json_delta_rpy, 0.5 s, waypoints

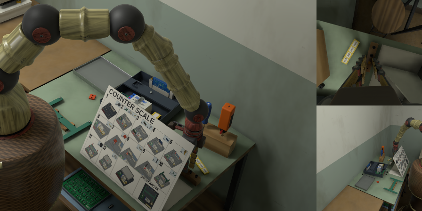R 316 -564 54, 0 -1 -100, -100 9 0, 20. Base. Camera -845 -790 1367, 72 22 -66, 36 -93 8

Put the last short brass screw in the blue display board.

{"arm": {"position": {"x": 0.1, "y": -0.8, "z": -1.5}, "grip": 0.00}}
